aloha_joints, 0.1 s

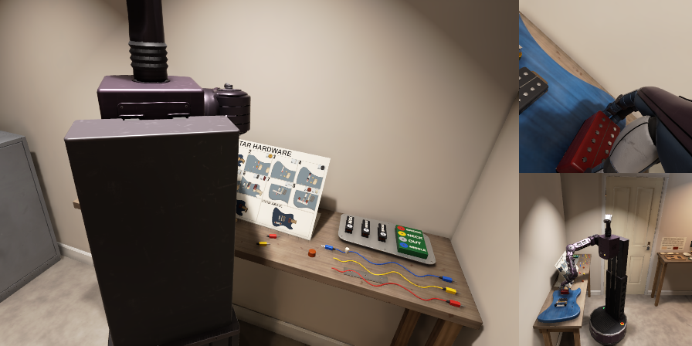R joints 83 11 -128 81 52 -71 132, 543 -72 88, 0 0 -100, 76 -65 1, 66, tips 13 0 105, 20 78 106, 5 78 105, -9 36 47, -18 35 42. Torso joints 837. Base. Camera -558 17 657, 83 -35 -44, -36 -93 7
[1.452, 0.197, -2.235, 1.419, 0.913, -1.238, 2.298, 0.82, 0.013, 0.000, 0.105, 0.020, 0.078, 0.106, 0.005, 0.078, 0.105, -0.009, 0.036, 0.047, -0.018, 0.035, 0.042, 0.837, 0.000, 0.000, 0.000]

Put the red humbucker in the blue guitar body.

[1.441, 0.194, -2.236, 1.408, 0.907, -1.233, 2.298, 0.64, 0.013, 0.019, 0.105, 0.019, 0.070, 0.107, 0.005, 0.067, 0.105, -0.009, 0.036, 0.047, -0.018, 0.035, 0.042, 0.837, 0.000, 0.000, 0.000]
